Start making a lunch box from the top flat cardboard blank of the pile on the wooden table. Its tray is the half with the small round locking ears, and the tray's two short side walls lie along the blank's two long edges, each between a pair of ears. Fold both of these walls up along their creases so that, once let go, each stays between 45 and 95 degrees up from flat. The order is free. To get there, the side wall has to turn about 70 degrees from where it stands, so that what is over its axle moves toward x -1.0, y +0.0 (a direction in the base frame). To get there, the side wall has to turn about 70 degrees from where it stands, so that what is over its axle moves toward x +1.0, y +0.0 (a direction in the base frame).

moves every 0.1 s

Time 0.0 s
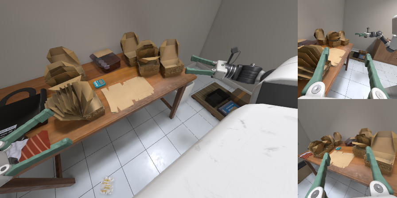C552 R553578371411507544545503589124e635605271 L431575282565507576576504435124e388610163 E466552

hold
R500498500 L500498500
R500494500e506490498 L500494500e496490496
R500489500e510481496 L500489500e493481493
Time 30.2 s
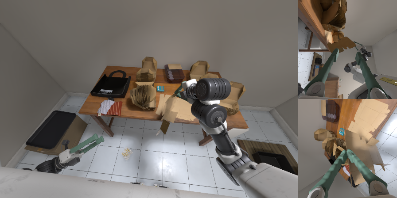C552 R542610348486577562543561433000e588623261 L434641293582491557500401485060e378607183 E506552

R521497520505485482500
R521497521506485482500
R522498521506485481500e502498502
R522498521505485481500e501499502
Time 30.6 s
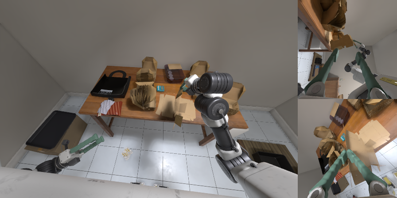C552 R552609357493575566573549452000e588623262 L434641293581491557500401485060e378607183 E506552

R522499522505485481500e496500500
R522501523505485482500e490503497
R523505524506485482500e482506493 L499500500
R522511525506485482500e475509489
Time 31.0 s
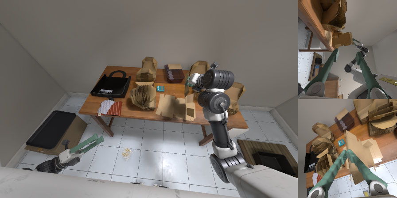C552 R562611368497572570592529475000e582624261 L434641293581491557500401485060e378607183 E506552

R513524522504490486500e479509486
R500537518502495492500
R482540513501497494500
R467537508500497494500
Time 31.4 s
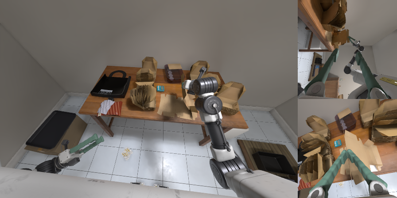C552 R558626375501570571597516483000e581626257 L434641293582491557500401485060e378607183 E506552

R462537504499497493500
R461539503498497493500
R465542503498498493500
R470545503498498493500
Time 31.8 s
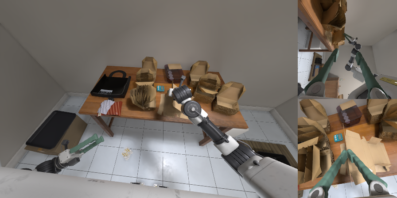C552 R543643377508571570599503486000e594620265 L434641293582491557500401485060e378607183 E506552

R475548504499498494500
R480550505499498494500
R486551506499499493500
R490550506499499493500
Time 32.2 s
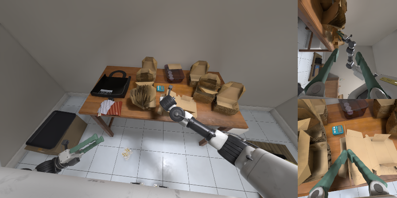C552 R535666380514571569599492488000e590616272 L434641293581491557500401485060e378607183 E506552

R494545505499499494500
R497538503499499495500
R500530502499500496500
R500522502499500497500
